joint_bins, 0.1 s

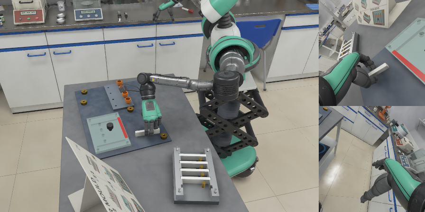R joints 15 79 39 137 86 -99 40, 390 -308 207, 0 0 -100, 100 0 0, 96, tips 15 -12 123, 21 106 124, 4 106 125, -13 107 122, -28 104 102. L joints -35 103 42 106 68 -104 129, 448 495 32, 0 0 -100, 26 -97 0, 23, tips 15 -28 124, 24 -66 125, 6 -66 125, -10 -41 66, -21 -39 60. Torso joints 162. Base. Camera 398 1369 844, 0 -79 -61, -100 -2 3

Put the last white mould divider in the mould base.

128 128 128 128 128 128 128 255 128 128 128 128 128 128 128 128 128 128 128 128 128 128 128 128 128 128 128 128 128 128 39 128 126 128 128 130 128 128 130 128 128 128 128 128 128 128 128 128 128 128
